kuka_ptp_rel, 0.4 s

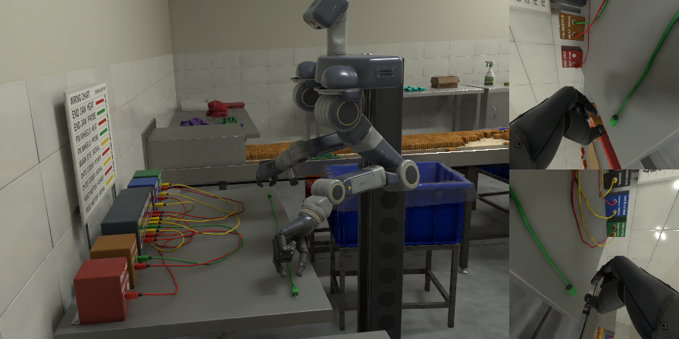R joints 0 -54 -10 133 -63 -53 17, 232 -318 56, -2 -72 -70, 100 -2 0, 11, tips 15 29 124, 15 65 126, 7 43 74, -10 40 66, -22 39 60. L joints 15 -41 23 128 7 -35 -48, 254 435 53, 5 70 -71, -100 6 -1, 11, tips 15 -28 124, 15 -65 125, 7 -43 74, -10 -40 66, -21 -39 60. Torso joints 646. Base. Camera 406 1492 589, -7 -97 -25, -100 8 -5

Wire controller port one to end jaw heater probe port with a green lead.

R: PTP_REL {A1 0.20, A2 -2.50, A3 -0.60, A4 -0.01, A5 -2.53, A6 0.53, A7 3.18}
R: GRIP(10.5)
L: PTP_REL {A1 0.50, A2 -0.12, A3 0.86, A4 -0.60, A5 0.25, A6 0.73, A7 0.17}
L: GRIP(10.5)
